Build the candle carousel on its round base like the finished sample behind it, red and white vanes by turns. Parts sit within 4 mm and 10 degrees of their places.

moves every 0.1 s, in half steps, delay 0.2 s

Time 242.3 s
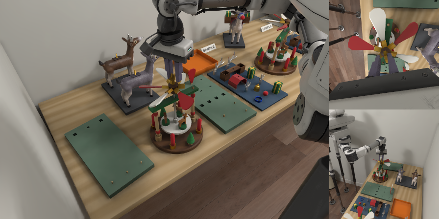C542 R502607402506600503419503559020e588556414

R500474500
R499460502
R502454507
R508470526498502499500
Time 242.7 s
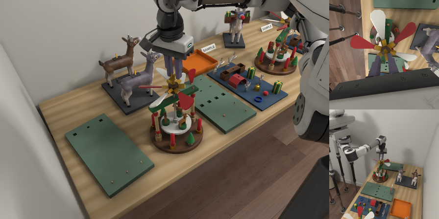C542 R502602402506600503419503559020e588554414

R516494547497506501500
R524520569497508503500
R526536582496510505500
R528548587496514505500
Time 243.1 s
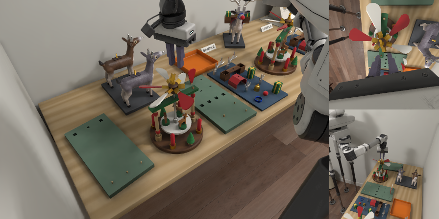C542 R505599412505600501421503561020e592554413

R526552587496514505500
R526554587496514507500
R526554587496514507500
R525556584496512507500
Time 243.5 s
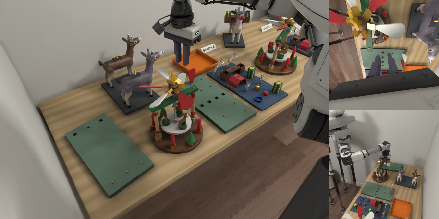C542 R511610431501600497428503569020e598563413

R523558583496512505500
R523560583496514505500
R523558583496514507500
R524560581496514507500
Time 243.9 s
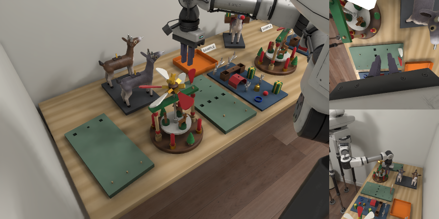C542 R516623449496600493435503576020e599571413

R524560581498512506500
R520556574498510506500
R517548564499508504500
R512534546499506502500
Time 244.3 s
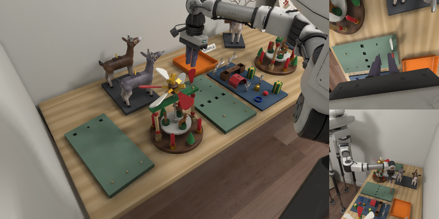C542 R521636467491599490442503582020e596579414

R508520528
R504510514
hold
hold
